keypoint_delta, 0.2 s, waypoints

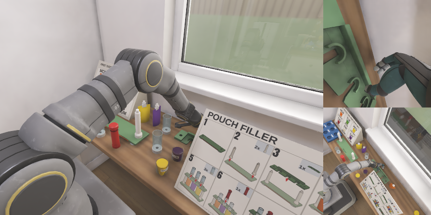R 239 483 557, 44 84 -33, 60 0 80, 40, tips 12 13 104, 18 65 106, 3 66 105. Base. Camera 532, 2 51 86, 100 -4 0

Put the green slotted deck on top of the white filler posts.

R500510499503501503497501496t500500500i500500500m500500500 B500500500
